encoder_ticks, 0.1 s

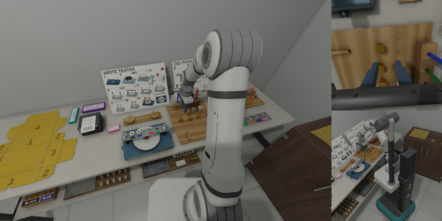R joints -4 27 109 0 44 78, 559 33 958, 0 0 -100, 96 27 0, 35. Torso joints 514. Base. Camera 3 150 1544, 68 0 -74, 0 -100 0
2005,2359,3286,2050,2549,2937,35,514,0,0,2048

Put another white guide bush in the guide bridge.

2065,2417,3218,2045,2556,2880,35,514,0,0,2048
